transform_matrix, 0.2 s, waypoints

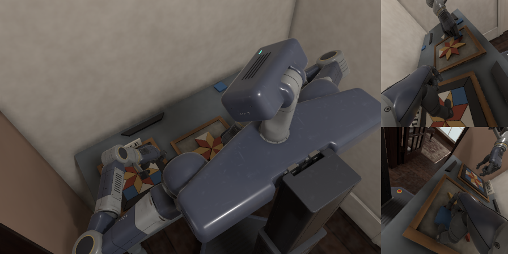R 285 -90 22, -6 1 -100, -2 100 1, 27, tips 16 18 107, 16 76 108, 6 45 63, -10 43 56, -22 42 51. L 372 223 86, 0 -1 -100, -26 97 0, 33, tips 16 -14 108, 16 -80 110, 6 -43 74, -10 -40 66, -22 -39 59. Base. Camera -238 335 1133, 54 -25 -81, -52 -85 -8
right matrix: -0.998 -0.017 -0.063 0.285 -0.018 1.000 0.006 -0.090 0.063 0.008 -0.998 0.022; gripper: 0.027; thumb: 0.016 0.018 0.107; index: 0.016 0.076 0.108; middle: 0.006 0.045 0.063; ring: -0.010 0.043 0.056; little: -0.022 0.042 0.051
left matrix: -0.965 -0.262 -0.002 0.372 -0.262 0.965 -0.005 0.223 0.003 -0.005 -1.000 0.086; gripper: 0.033; thumb: 0.016 -0.014 0.108; index: 0.016 -0.080 0.110; middle: 0.006 -0.043 0.074; ring: -0.010 -0.040 0.066; little: -0.022 -0.039 0.059
base: 0.000 0.000 0.000

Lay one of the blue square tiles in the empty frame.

right matrix: -0.998 -0.018 -0.062 0.288 -0.018 1.000 0.006 -0.089 0.062 0.007 -0.998 0.019; gripper: 0.012; thumb: 0.016 0.024 0.105; index: 0.017 0.069 0.106; ring: -0.010 0.042 0.056; little: -0.021 0.041 0.052
left matrix: -0.965 -0.262 -0.002 0.372 -0.262 0.965 -0.005 0.223 0.003 -0.004 -1.000 0.087; thumb: 0.015 -0.014 0.108; middle: 0.006 -0.043 0.073; little: -0.021 -0.039 0.058
